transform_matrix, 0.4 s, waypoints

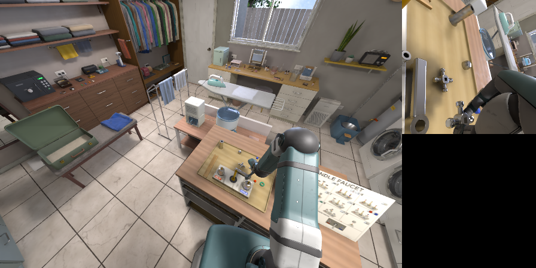R 594 6 90, 15 -31 -94, 90 43 1, 5, tips 15 33 124, 15 62 125, 7 44 64. Base. Camera 17 199 941, 66 22 -71, 32 -95 0
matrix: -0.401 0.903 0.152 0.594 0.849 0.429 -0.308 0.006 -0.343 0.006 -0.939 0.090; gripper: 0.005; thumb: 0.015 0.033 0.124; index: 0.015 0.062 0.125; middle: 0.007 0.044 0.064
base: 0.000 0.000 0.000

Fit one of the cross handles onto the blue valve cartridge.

matrix: -0.395 0.907 0.147 0.515 0.852 0.421 -0.312 0.017 -0.345 0.002 -0.939 0.139; gripper: 0.000; thumb: 0.018 0.061 0.112; index: 0.021 0.032 0.112; middle: 0.007 0.045 0.063
